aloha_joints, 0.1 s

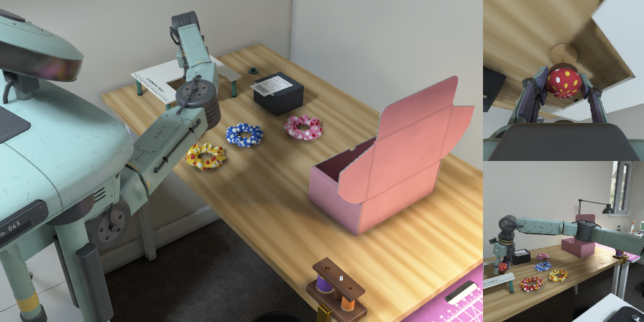R joints 0 101 -90 53 -91 79 29, 899 335 74, 31 14 -94, -41 91 0, 53. Torso joints 578. Base. Camera -229 -747 943, 62 50 -60, 63 -78 -1
[-0.002, 1.754, -1.578, 0.917, -1.590, 1.372, 0.511, 0.44, 0.578, 0.000, 0.000, 0.000]

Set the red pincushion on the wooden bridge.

[0.069, 1.800, -1.555, 1.025, -1.574, 1.401, 0.587, 0.39, 0.578, 0.000, 0.000, 0.000]
